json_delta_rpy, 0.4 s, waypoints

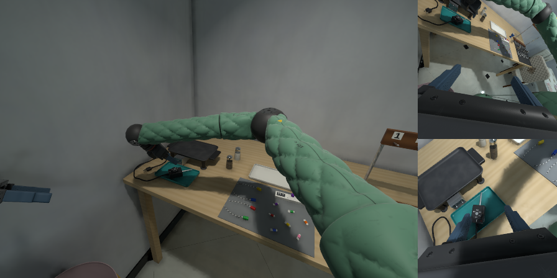R 905 -135 956, 16 -61 -77, -97 -26 0, 72. L 615 223 1111, 13 -84 -52, -81 -39 44, 110. Camera 149 -30 1446, 83 -32 -46, -36 -93 1

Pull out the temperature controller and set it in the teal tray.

{"done": true}
